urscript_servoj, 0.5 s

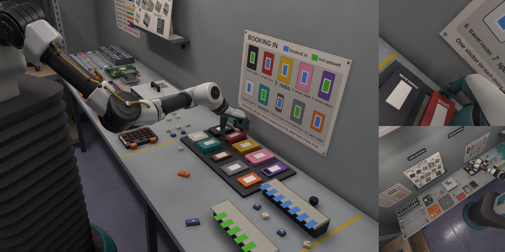R joints 10 46 72 21 -49 27, 455 -639 37, 0 -15 -99, 84 -53 8, 78, tips 15 1 125, 23 94 127, 6 94 126, -10 43 56, -22 42 51. Torso joints 376. Base. Camera -514 -957 634, 77 41 -49, 47 -88 1
servoj([0.1716, 0.8009, 1.2514, 0.3633, -0.8617, 0.4667])
rq_move(47)
set_thumb([0.015, 0.001, 0.125])
set_index([0.023, 0.094, 0.127])
set_middle([0.006, 0.094, 0.126])
set_ring([-0.010, 0.043, 0.056])
set_little([-0.022, 0.042, 0.051])
set_torso([0.376])
set_base([0.000, 0.000, 0.0000])

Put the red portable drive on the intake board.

servoj([0.1810, 0.7825, 1.2396, 0.3444, -0.8723, 0.4672])
rq_move(86)
set_thumb([0.016, 0.035, 0.123])
set_index([0.023, 0.088, 0.128])
set_middle([0.007, 0.073, 0.123])
set_ring([-0.010, 0.043, 0.055])
